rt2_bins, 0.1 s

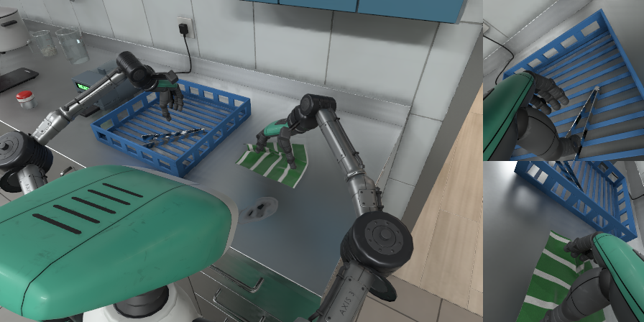R 628 63 71, 0 1 -100, 12 99 1, 96, tips 15 -12 123, 21 106 124, 4 106 126, -13 107 122, -28 104 102. L 599 410 132, 0 0 -100, -97 -23 0, 46, tips 15 -17 124, 21 -78 126, 4 -78 125, -13 -78 122, -27 -80 109. Camera 34 -266 652, 60 45 -66, 55 -83 -7

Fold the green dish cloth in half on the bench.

0 128 136 123 128 128 130 0 128 128 128 128 128 128 128 128 128 128 128 128 128 128 128 128 127 129 128 128 125 132 128 128 128 128 128 128 128 128 128 128 128 128 128 128 128
